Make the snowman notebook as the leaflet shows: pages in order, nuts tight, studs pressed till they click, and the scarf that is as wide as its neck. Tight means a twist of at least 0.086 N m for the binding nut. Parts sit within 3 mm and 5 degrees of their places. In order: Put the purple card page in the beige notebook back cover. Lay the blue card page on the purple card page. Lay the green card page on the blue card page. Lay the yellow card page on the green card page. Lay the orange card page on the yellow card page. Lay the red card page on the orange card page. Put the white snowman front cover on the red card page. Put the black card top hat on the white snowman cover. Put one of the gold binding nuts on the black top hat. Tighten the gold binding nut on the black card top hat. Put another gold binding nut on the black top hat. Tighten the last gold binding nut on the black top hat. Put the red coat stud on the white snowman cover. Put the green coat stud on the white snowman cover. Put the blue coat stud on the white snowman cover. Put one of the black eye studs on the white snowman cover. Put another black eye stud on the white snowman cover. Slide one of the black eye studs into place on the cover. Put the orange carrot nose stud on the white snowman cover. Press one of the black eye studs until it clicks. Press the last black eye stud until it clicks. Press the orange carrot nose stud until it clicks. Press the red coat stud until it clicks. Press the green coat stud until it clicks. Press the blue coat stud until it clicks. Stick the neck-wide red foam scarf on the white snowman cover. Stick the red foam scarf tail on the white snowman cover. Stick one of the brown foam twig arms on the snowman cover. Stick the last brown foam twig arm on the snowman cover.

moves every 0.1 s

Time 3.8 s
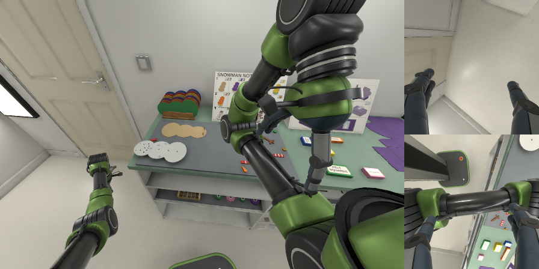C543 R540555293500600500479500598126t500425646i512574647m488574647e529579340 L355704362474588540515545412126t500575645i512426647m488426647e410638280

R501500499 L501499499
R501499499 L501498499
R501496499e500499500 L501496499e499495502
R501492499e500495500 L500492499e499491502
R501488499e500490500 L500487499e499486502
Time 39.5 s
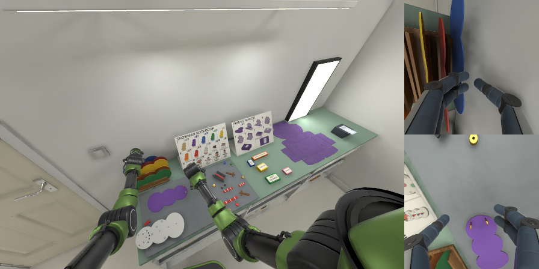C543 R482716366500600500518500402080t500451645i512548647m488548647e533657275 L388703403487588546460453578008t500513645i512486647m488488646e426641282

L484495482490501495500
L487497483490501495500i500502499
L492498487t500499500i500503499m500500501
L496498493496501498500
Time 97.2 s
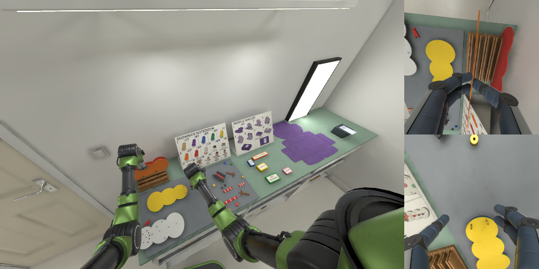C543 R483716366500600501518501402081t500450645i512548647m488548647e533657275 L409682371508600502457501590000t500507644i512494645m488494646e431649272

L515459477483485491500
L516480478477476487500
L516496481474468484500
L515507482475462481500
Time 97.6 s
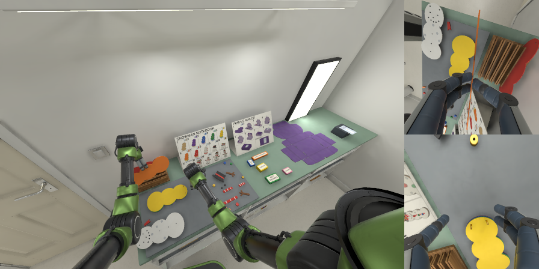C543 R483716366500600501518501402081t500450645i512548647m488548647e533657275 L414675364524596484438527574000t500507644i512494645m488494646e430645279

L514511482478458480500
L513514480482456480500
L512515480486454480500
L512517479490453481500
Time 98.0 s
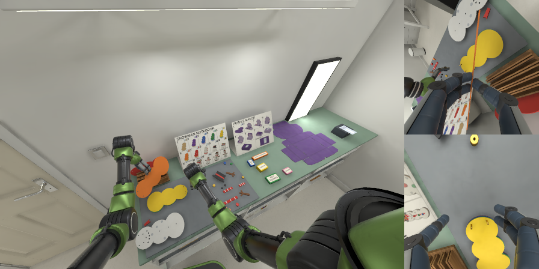C543 R483716366500600501518501402081t500450645i512548647m488548647e533657275 L419680358552584485422554532000t500507644i512494645m488494646e427643280

L512519479493452481500t500478488i500517491m500518491
L513520480496451483500
L513521480499450484500
L514521480501449486500
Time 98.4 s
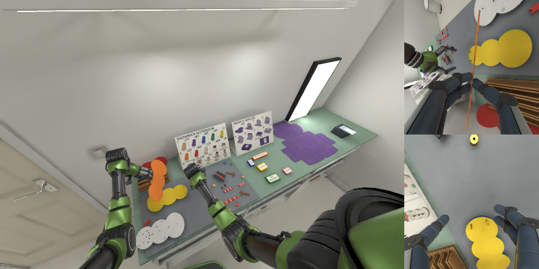C543 R483716366500600501518501402081t500450645i512548647m488548647e533657275 L423686353567573514428568489000t500507644i512494645m488494646e427650270

L514521479503449487500
L515522480504449489500
L515522480505449491500
L516523481505448493500
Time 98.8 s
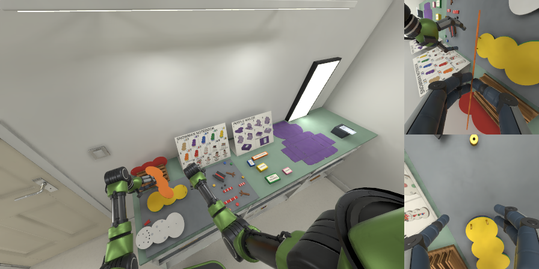C543 R483716366500600501518501402081t500450645i512548647m488548647e533657275 L427693349556565552451576458000t500507644i512494645m488494646e433658250

L516523481505448495500
L516523482505448496500
L516523482505448497500
L515523483504449498500
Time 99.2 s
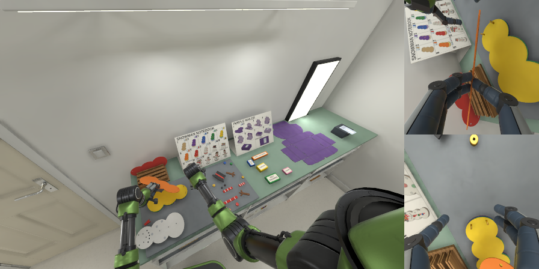C543 R483716367500600501518501402081t500450645i512548647m488548647e533657276 L431700345521560577483580443000t500507644i512494645m488494646e441662230

L515522484503451499500
L514521486503453499500
L513520487502457500500
L511516490502465499500
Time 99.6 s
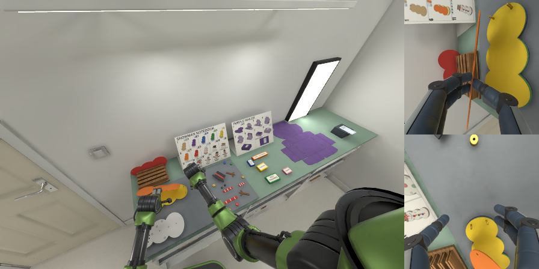C543 R482716367500600501518501402081t500450645i512548647m488548647e532657276 L434707341482558580512582443000t500507644i512494645m488494646e442662220

L508512492501474500500
hold
L502503497500492500500
hold
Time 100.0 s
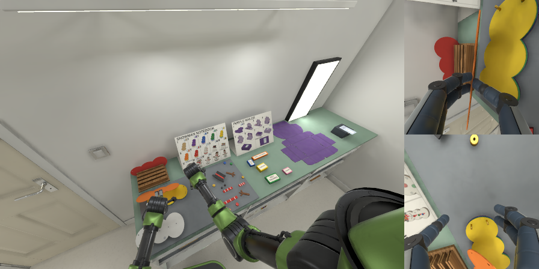C543 R482716367500600501518501402081t500450645i512548647m488548647e532657276 L435710339468557575522582447000t500507644i512494645m488494646e441662220

hold
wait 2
L501503499
L500508499
L501516498501500500500
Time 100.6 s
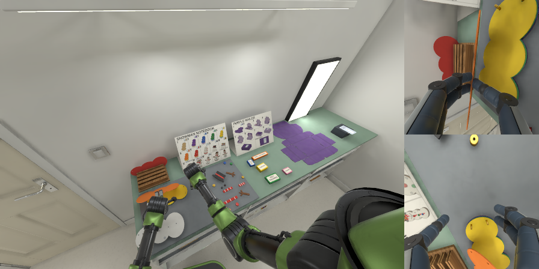C543 R482716367500600501518501402081t500450645i512548647m488548647e533657276 L435711339468557575522582447000t500507644i512494645m488494646e442662220

L501523495
L503529491
L505531487
L506532486
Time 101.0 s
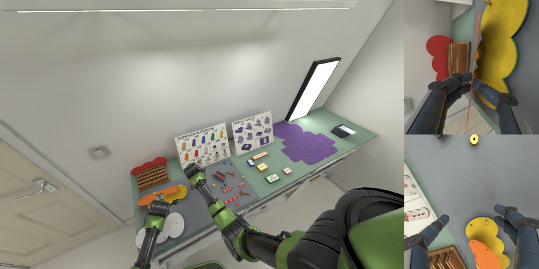C543 R482716367500600501518501402081t500450645i512548647m488548647e533657276 L436719337468557576522582448000t500507644i512494645m488494646e441662219

L505531487
L504526489500500499500
L503519492t500483492i500513494m500514493
L502511495t500494497i500504498m500505498
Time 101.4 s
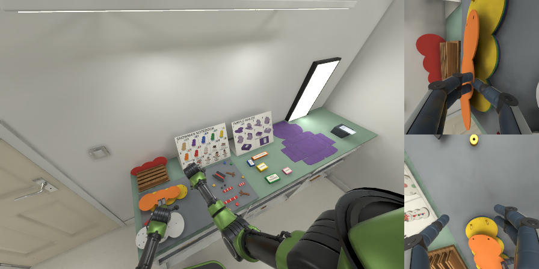C543 R482716367500600501518501402081t500450645i512548647m488548647e532657276 L437727334468557576522582448000t500509645i512495645m488495645e441662218

Lt500500499i500499500m500499500
Lt500501499i500497500m500497500
Lt500501499i500496500m500496500
Lt500502499i500495500m500495500
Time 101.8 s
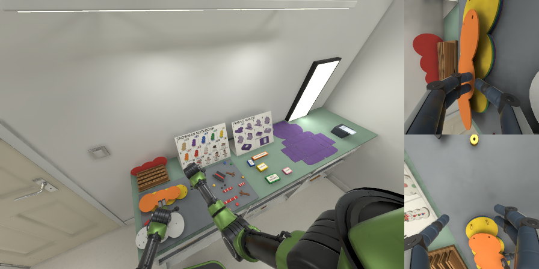C543 R482716367500600501518501402081t500450645i512548647m488548647e533657276 L438729334468557576523582448002t500512645i512492645m488492645e441662217

Lt500504500i500494501m500493501
Lm500495501
L501499499499500500500
L501500498497500499500i500498501
